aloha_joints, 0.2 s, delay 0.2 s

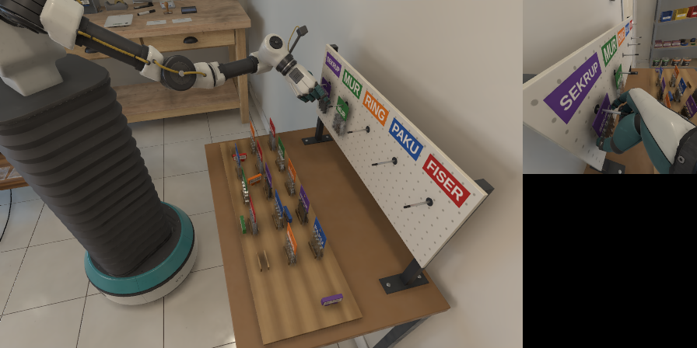R joints 41 29 44 -33 -70 137, 541 -670 231, 55 -46 -70, -64 -77 0, 39, tips 15 10 125, 15 83 125, 6 45 63, -10 42 56, -22 41 51. Torso joints 450. Base. Camera -253 -1008 716, 56 42 -71, 60 -80 -1
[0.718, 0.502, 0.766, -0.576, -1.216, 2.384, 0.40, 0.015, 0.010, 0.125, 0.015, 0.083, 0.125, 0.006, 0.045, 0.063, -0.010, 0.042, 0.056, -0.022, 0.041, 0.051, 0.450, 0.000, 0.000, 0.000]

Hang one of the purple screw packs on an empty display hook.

[0.724, 0.500, 0.751, -0.581, -1.208, 2.388, 0.44, 0.015, 0.006, 0.124, 0.015, 0.086, 0.125, 0.006, 0.045, 0.063, -0.011, 0.042, 0.056, -0.021, 0.041, 0.051, 0.450, 0.000, 0.000, 0.000]
